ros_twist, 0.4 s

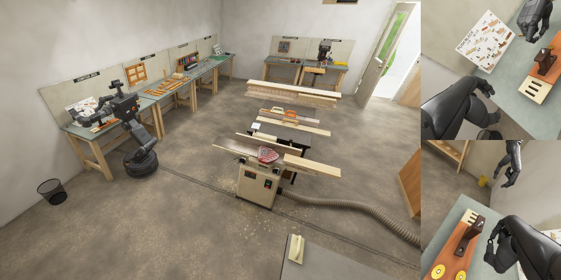R 342 163 1017, 1 4 -100, 26 97 4, 3, tips 18 33 106, 18 60 108, 6 44 67, -10 42 60, -21 40 54. L 342 431 1063, 0 0 -100, -88 48 0, 40, tips 15 -19 124, 24 -74 125, 6 -74 125, -10 -40 66, -21 -39 59. Base. Camera -2046 1537 2289, 36 -72 -59, -89 -45 -1

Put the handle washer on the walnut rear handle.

right_twist: {linear: {x: -0.032, y: 0.094, z: 0.023}, angular: {x: 0.01, y: 0.00, z: 0.24}}
right_gripper: {position: 0.000}
right_thumb: {thumb_x: 0.000, thumb_y: 0.000, thumb_z: 0.000}
right_index: {index_x: 0.000, index_y: 0.000, index_z: 0.000}
right_middle: {middle_x: 0.000, middle_y: 0.000, middle_z: 0.000}
right_ring: {ring_x: 0.000, ring_y: 0.000, ring_z: 0.000}
right_little: {little_x: 0.000, little_y: 0.000, little_z: 0.000}
left_twist: {linear: {x: 0.000, y: 0.001, z: 0.000}, angular: {x: 0.00, y: 0.00, z: 0.00}}
left_gripper: {position: 0.040}
left_thumb: {thumb_x: 0.000, thumb_y: 0.000, thumb_z: 0.000}
left_index: {index_x: 0.000, index_y: 0.000, index_z: 0.000}
left_middle: {middle_x: 0.000, middle_y: 0.000, middle_z: 0.000}
left_ring: {ring_x: 0.000, ring_y: 0.000, ring_z: 0.000}
left_little: {little_x: 0.000, little_y: 0.000, little_z: 0.000}
cmd_vel: {linear: {x: 0.000, y: 0.000}, angular: {z: 0.000}}
